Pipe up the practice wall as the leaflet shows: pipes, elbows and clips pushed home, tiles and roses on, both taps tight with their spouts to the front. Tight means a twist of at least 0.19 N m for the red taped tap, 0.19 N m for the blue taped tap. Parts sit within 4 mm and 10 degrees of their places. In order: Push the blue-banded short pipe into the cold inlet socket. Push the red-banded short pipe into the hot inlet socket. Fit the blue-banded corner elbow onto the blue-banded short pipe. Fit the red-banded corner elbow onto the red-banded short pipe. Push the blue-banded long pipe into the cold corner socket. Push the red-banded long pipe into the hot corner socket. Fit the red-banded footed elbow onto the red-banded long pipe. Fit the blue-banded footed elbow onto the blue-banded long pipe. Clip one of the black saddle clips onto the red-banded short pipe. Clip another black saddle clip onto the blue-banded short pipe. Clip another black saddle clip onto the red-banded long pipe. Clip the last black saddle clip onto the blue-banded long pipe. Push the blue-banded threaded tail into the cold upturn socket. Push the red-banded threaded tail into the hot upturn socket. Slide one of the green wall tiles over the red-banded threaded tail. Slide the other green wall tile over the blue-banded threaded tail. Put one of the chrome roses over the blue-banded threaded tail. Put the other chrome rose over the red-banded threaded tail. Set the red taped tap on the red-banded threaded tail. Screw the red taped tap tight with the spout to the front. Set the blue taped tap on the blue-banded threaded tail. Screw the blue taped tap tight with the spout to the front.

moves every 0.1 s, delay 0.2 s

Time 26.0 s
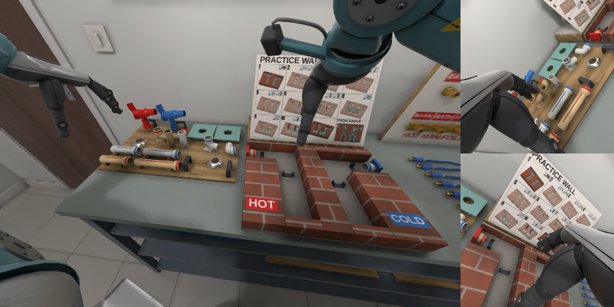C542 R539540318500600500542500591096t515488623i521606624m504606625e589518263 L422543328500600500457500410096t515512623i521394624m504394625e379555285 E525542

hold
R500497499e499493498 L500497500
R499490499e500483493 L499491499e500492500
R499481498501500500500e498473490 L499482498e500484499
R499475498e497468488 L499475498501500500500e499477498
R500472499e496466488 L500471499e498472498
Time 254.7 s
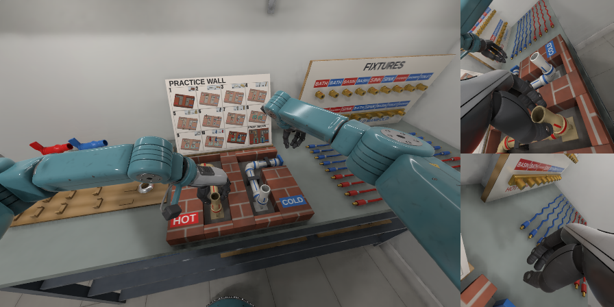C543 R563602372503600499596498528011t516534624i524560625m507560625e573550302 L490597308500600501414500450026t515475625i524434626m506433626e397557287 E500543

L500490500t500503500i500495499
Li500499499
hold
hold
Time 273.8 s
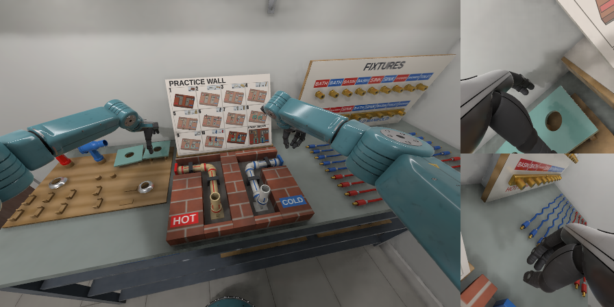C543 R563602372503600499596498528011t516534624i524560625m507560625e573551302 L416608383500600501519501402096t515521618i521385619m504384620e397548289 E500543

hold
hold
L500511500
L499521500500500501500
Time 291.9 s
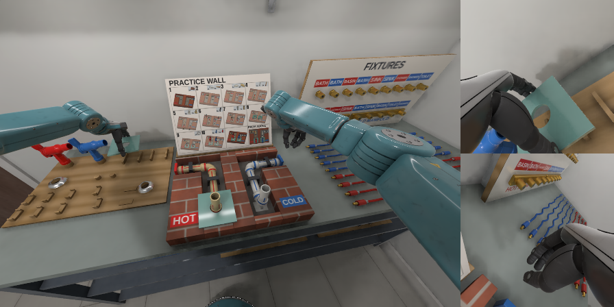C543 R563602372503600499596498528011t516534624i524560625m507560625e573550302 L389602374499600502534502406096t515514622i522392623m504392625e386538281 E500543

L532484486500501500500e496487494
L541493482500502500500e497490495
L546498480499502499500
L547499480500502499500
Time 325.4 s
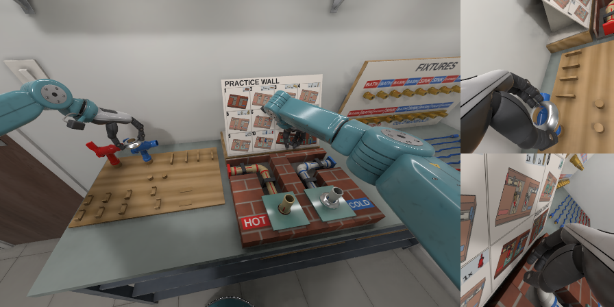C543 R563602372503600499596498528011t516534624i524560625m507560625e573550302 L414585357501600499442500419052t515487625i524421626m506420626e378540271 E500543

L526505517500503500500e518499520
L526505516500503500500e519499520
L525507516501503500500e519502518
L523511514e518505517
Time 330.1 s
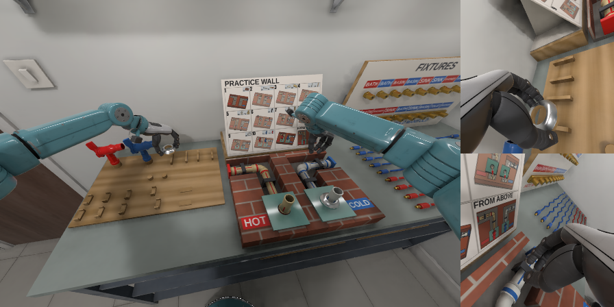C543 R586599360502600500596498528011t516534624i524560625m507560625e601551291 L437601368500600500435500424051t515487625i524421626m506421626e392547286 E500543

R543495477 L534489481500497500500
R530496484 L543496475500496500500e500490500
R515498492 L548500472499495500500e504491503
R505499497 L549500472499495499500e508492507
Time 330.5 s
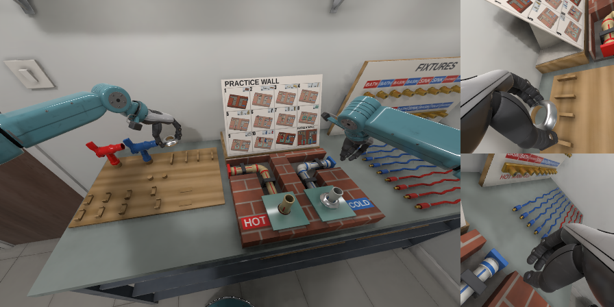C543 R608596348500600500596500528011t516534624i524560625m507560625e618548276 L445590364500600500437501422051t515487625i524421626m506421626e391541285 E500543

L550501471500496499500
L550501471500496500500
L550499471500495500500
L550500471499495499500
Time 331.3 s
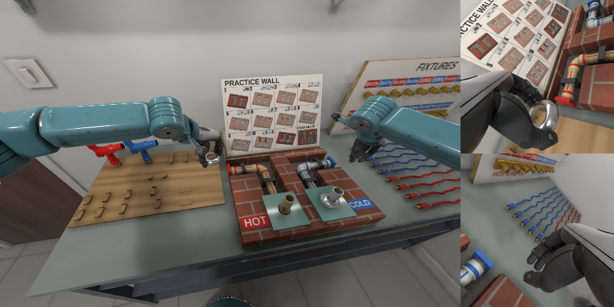C543 R612595346500600500596500528011t516534624i524560625m507560625e621547273 L487589339501600500448500414051t515487625i524421626m506421626e405537294 E500543

L550500471500495499500e547499514
L550500471500496500500
L549500471500496500500
L549500471500495500500
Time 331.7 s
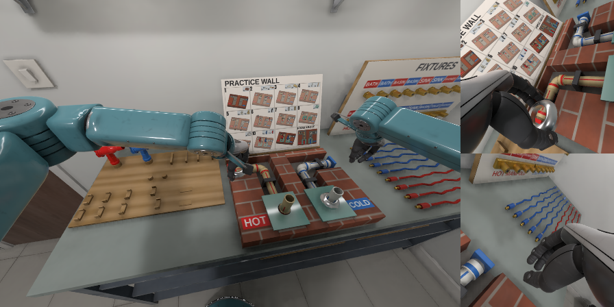C543 R612596346500600500596500528011t516534624i524560625m507560625e621547273 L508590326501600500455501411051t515487625i524421626m506421626e423536301 E500543

L549500472500495500500
L547501473500496500500t501494499i499503499e554511495
L539500477500497499500e544512493
L528500483500497499500
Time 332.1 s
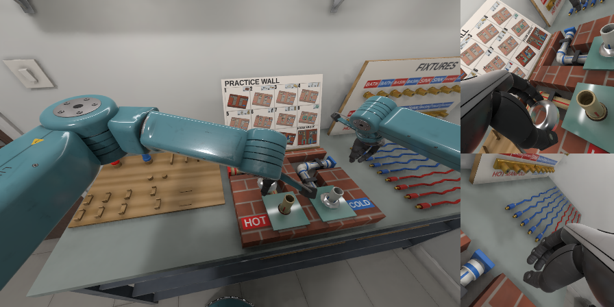C543 R612595346500600500596500528011t516534624i524560625m507560625e621547273 L529590314500600500461500408051t515487625i524421626m506421626e447537303 E500543

L515500491
hold
hold
hold
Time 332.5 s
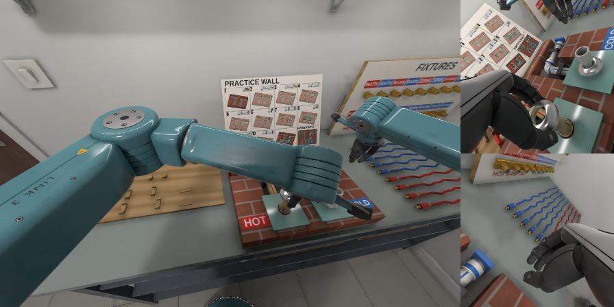C543 R612596346500600500596500528011t516534624i524560625m507560625e621547273 L542590307501600500465500406051t516487624i524421625m506421626e461540300 E500543

hold
hold
R501500501
hold
hold
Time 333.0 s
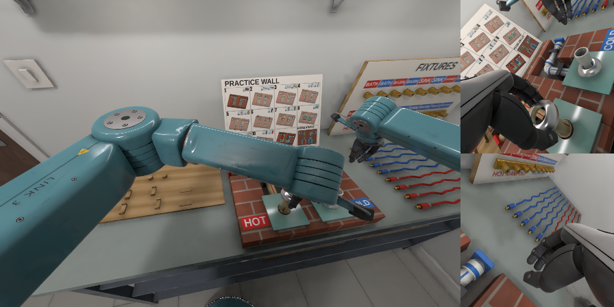C543 R612596346500600500596500528011t516534624i524560625m507560625e621547273 L542590307501600500465501406051t516487624i523421625m506421626e461540300 E500543

hold
L500505499500500502500
L500511499500500504500
L500513499
L500511500e503512499
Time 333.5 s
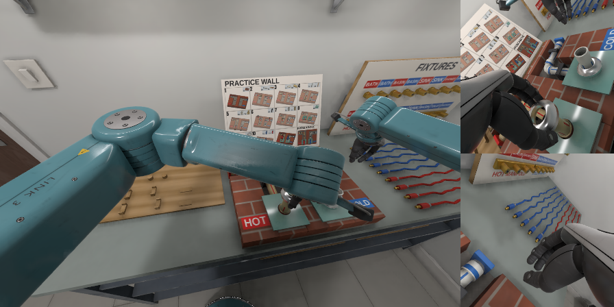C543 R612596346500600500596500528011t516534624i524560625m507560625e621547273 L542591307500600500465500406051t516487624i523421625m506421626e462540300 E500543

L500510500500500501500e501515499
L500511500e500515499
L500515500e500520498
L500519500e499525497
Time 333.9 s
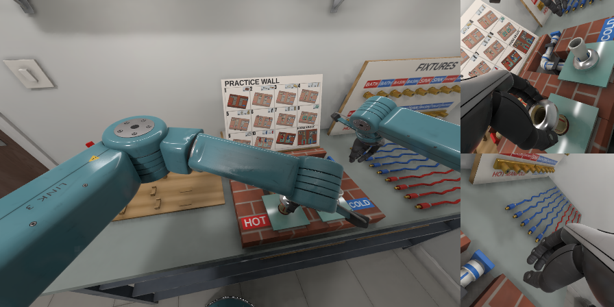C543 R612596346500600500596500528011t516534624i524560625m507560625e621547273 L542596306497600500465499406051t516487624i523421625m506421626e463545300 E500543

L500519500e498522497
L500516500e499518497
L500513500e499515497
L500510500e499513497
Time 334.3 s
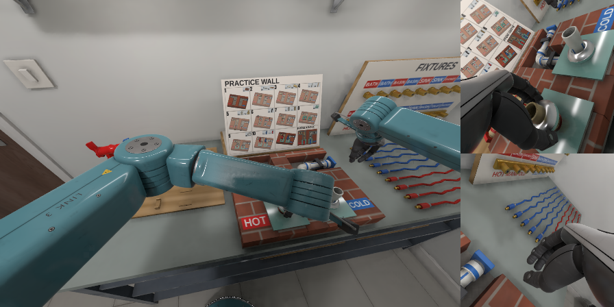C543 R612596346500600500596500528011t516534624i524560625m507560625e621547273 L542603306496600500465499406051t516487624i523421625m506421626e463553299 E500543

L500506500t499495500i500502500
hold
hold
hold
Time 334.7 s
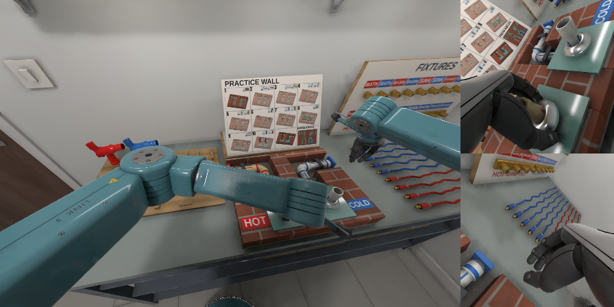C543 R612596346500600500596500528011t516534624i524560625m507560625e621547273 L542607306496600500465499406051t516487624i524421625m506421626e463559298 E500543

Lt500497500i500501500m500502500
Lt501500500i499500500m500501500
Lt500501500i500499500m500499500
Lt500502500i500498500m500498500
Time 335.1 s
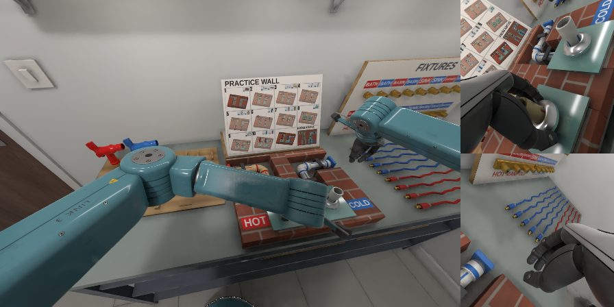C543 R612596346500600500596500528011t516534624i524560625m507560625e621547273 L542608306496600500465499406052t515488624i524421625m506421626e463559298 E500543

Lt500502500i500497500m500497500
Lt500503500i500497500m500497500
Lt500504500i500495500m500495500
Lt500503500
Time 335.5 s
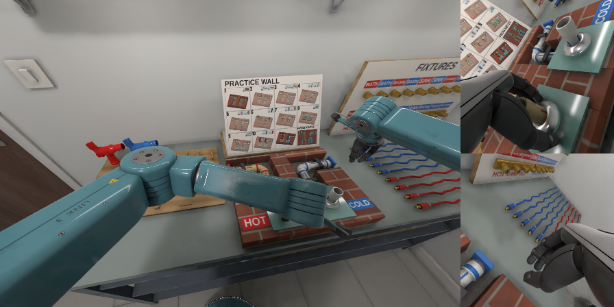C543 R612596346500600500596500528011t516534624i524560625m507560625e621548273 L542607306496600500465499406057t515490624i523418625m506418626e463559298 E500543

hold
hold
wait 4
L500493500
L499482500
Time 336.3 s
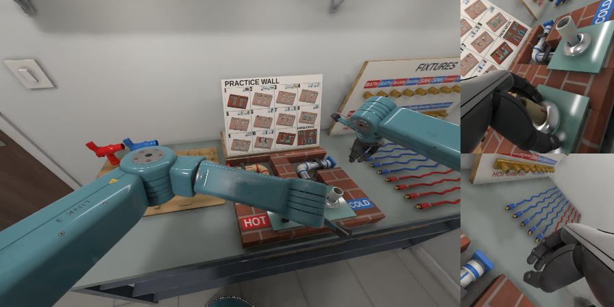C543 R612596346500600500596500528011t516534624i524560625m507560625e621547273 L542607306496600500465499406064t515493624i524414625m506414626e463559298 E500543

L500472500
L500466500e501479504
L500467500e502472504
L500473500e500469504
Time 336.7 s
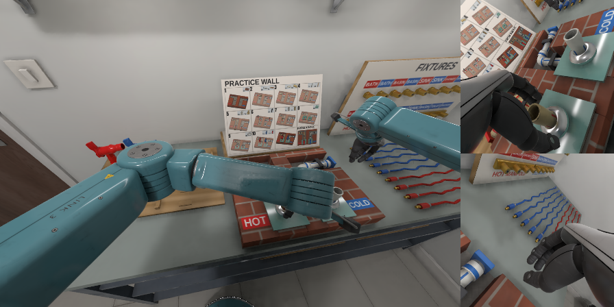C543 R612596346500600500596500528011t516534624i524560625m507560625e621547273 L542599306497600500465499406064t515493624i524414625m506414626e463556298 E500543

L500482499e501478502
L500492500e500490501
hold
hold
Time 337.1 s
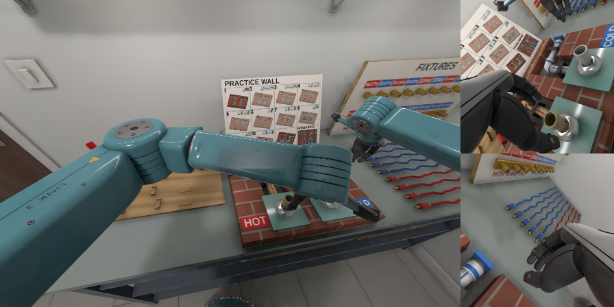C543 R612596346500600500596500528011t516534624i524560625m507560625e621547273 L542589306496600500465499406064t515493624i524414625m506414626e463545300 E500543

hold
L485500505500498500500t500495500i500505500m500505500
L469499511501497500500e470492508
L454499517500496499500t500495500i500505500m500505500e456486509
L445498519500495499500t500496500i500504500m500504500e447490507
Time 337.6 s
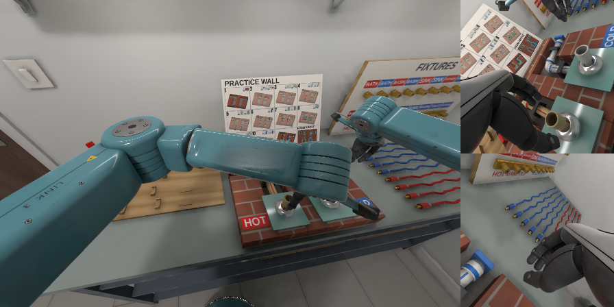C543 R612596346500600500596500528011t516534624i524560625m507560625e620547273 L540589307496600500466499406062t515492624i524415625m506415626e461544300 E500543

L441498520500494500500i500501500m500502499e442497504
L441498520500494500500t501488499i500506500m500506499e442499499
R500500500 L441499521500495500500t500499500i500501500m500501500e442499494
L441499521500495501500t500492499i500505499m500504499e443502489
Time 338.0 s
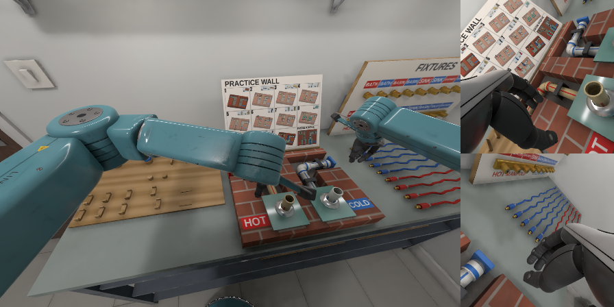C543 R612596346500600500596500528011t516534624i524560625m507560625e621548273 L518588315498600501473500404051t515486624i523421625m506421625e439540303 E500543

L440499520499495501500t499504500i500498500m500498500e445506484
L441498520499494500500
L441498521500494500500
L441499521500495500500
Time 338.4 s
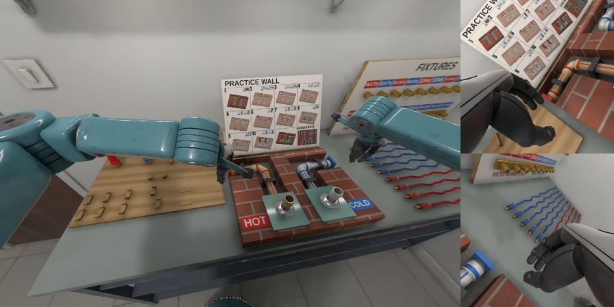C543 R612596346500600500596500528011t516534624i524560625m507560625e621547273 L492587324498600501480500402041t515480624i523424625m506424625e415542299 E500543

L441499521500495500500
L440498521500494500500e462497470
L440498520500494501500e465495469
L441498520500494500500e471497470
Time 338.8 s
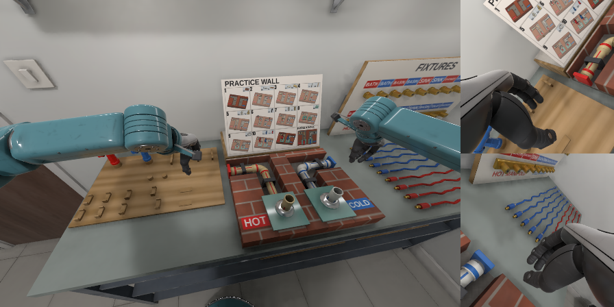C543 R612596346500600500596500528011t516534624i524560625m507560625e621548273 L467587332499600500488500401048t515484624i524422625m506422625e394543287 E500543

L441498520500495500500e475499471
L441499521501495500500e480499474
L441499521501494500500
L441498521500494500500
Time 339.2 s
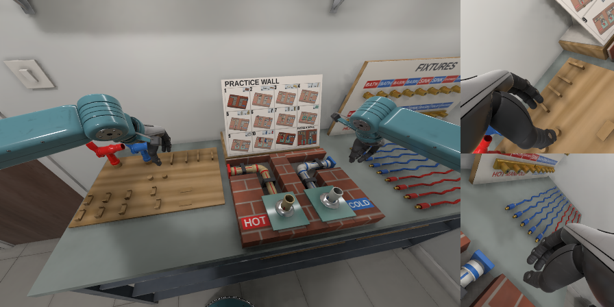C543 R612596346500600500596500528011t516534624i524560625m507560625e621548273 L442586341499600500496500400048t515484624i524422625m506422625e381542275 E500543

L441498520500495500500
L441499520500495500500
L440500520500494500500
L441500521501494500500
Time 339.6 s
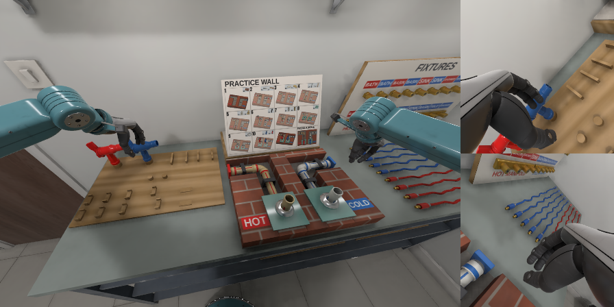C543 R612596346500600500596500528011t516534624i524560625m507560625e621548273 L417586350499600500504500400048t515485624i524422625m506422625e375542266 E500543

L443506520501495500500e500499501
L447512518501495500500
L458512515501496501500
L471509510500497501500
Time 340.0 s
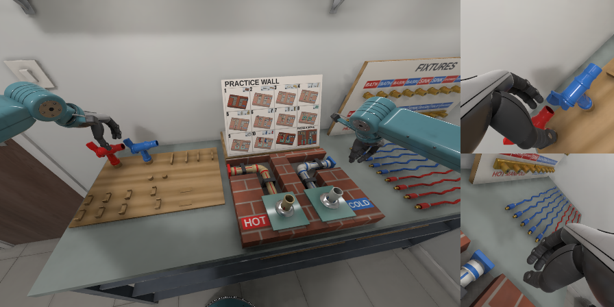C543 R612596346500600500596500528011t516534624i524560625m507560625e621548273 L391586359500600500512500401048t515485624i524422625m506422625e374542265 E500543

L485505505
hold
hold
hold
